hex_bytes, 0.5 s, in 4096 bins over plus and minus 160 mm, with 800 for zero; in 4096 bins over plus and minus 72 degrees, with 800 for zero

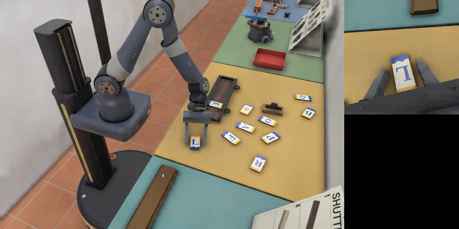R 85 777 708, -7 75 -66, -99 0 11, 60. Base. Camera 795, -1 67 75, 100 1 0

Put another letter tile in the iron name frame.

8047FD8057FD7F37FEC31800800800
